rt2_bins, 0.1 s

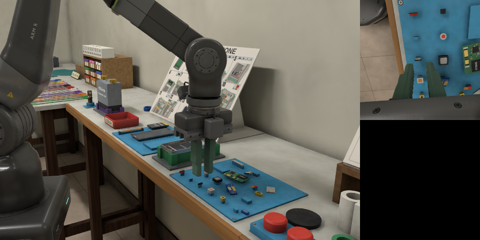R 483 -125 45, 0 0 -100, 92 39 0, 18. Camera 340 -779 333, 14 95 -27, 99 -14 0

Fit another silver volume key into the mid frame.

0 128 127 128 129 128 128 213
